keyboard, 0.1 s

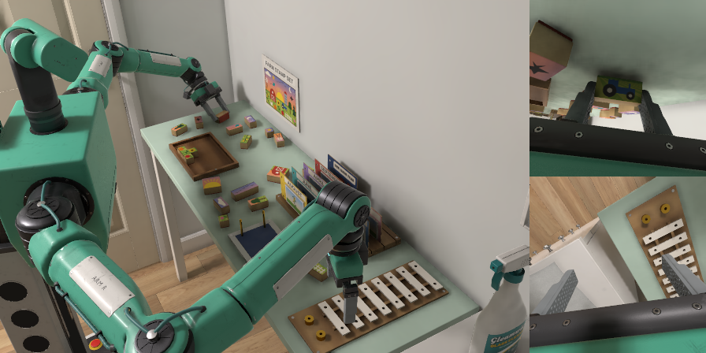R 97 784 737, 0 100 0, -15 0 99, 110. L -227 977 1850, 52 72 -45, 66 -1 75, 54. Base. Camera 1004, -3 57 82, 100 6 0

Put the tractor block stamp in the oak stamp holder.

L> d1 r4 s1 i4 j4 x10
